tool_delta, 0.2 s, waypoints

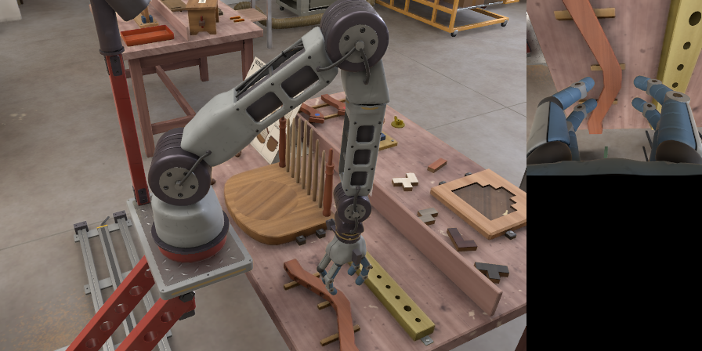R 183 910 837, -1 100 0, 91 1 41, 56, tips 19 -36 147, 18 36 147, -18 36 147, -18 -36 147. Base. Camera 1012, -1 57 82, 100 2 0

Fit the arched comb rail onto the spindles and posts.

R498497528500500501500t500500500i500500500m500501500r500500500 B500500500
